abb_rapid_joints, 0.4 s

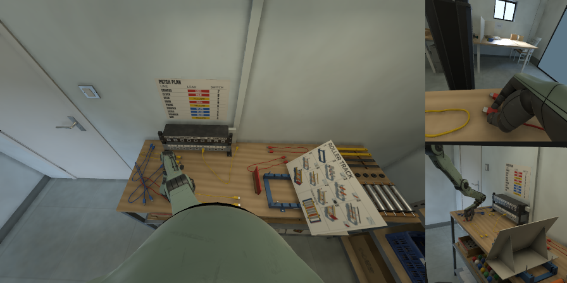R joints -30 37 30 19 -107 -115, 408 234 19, -20 -41 -89, -89 45 0, 2, tips 21 38 149, 22 67 150, 8 52 83, -13 49 74. Torso joints 824. Base. Head 2 51. Camera 106 3 948, 63 3 -78, 4 -100 0
MoveAbsJ [-30.4,36.7,29.7,18.5,-107.0,-115.0], vmax, fine, tool0;
g_MoveTo 2.0;
Set_thumb [21.0,38.4,148.8];
Set_index [22.0,66.6,150.3];
Set_middle [8.4,52.4,82.6];
Set_ring [-13.4,48.6,74.3];
Set_torso [823.7];
Set_base [0.0,0.0,0.0];
Set_head [2.4,51.0];

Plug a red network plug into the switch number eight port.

MoveAbsJ [-25.3,33.8,35.9,23.6,-106.7,-105.8], vmax, fine, tool0;
g_MoveTo 0.0;
Set_thumb [22.8,70.2,136.5];
Set_index [28.0,35.7,134.7];
Set_middle [8.4,52.4,77.4];
Set_ring [-13.4,49.6,70.3];
Set_base [0.1,0.0,0.0];
